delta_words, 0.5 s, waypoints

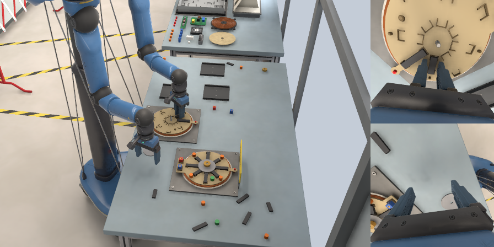R -163 1244 1232, 0 100 0, -87 0 49, 84. L -29 1273 1563, 0 100 0, -63 0 78, 25. Base. Camera 2174, 0 65 76, 100 0 0

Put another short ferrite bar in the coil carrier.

R right 0 L right 27 up 27 away 46 cw 2 open 4 B500500500
